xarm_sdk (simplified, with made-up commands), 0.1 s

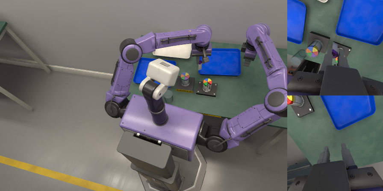R 520 -285 191, 0 0 -100, 100 -3 0, 34. L 464 -60 183, 0 1 -100, 31 -95 -1, 18. Base. Camera -252 -227 1257, 35 31 -88, 37 -91 -17
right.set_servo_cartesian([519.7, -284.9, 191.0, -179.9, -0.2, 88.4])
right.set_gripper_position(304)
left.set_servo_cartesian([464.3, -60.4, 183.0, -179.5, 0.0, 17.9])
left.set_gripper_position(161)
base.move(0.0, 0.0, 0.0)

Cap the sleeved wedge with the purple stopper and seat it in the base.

right.set_servo_cartesian([519.5, -284.7, 191.3, -180.0, -0.2, 88.4])
left.set_servo_cartesian([415.0, -111.5, 192.2, -179.5, 0.0, 10.4])
left.set_gripper_position(82)
